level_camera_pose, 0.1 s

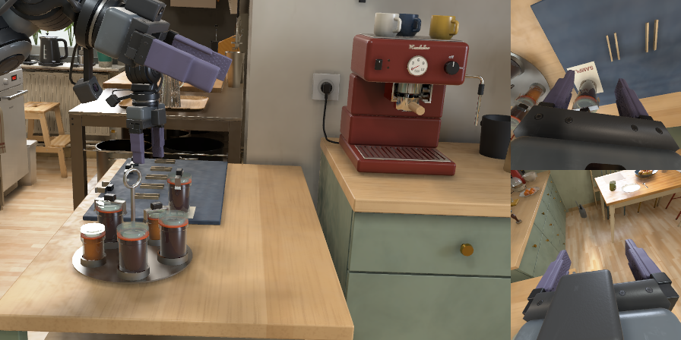R -46 75 661, 93 36 -8, -8 -1 -100, 94. L -244 365 1358, 5 100 -4, 44 1 90, 68. Base. Camera 1302, 1 28 96, 100 -4 0
R489519415593536492492499400094 L439591589505600496544501590068 B500500500

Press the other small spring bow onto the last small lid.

L434594595493600502537501593068
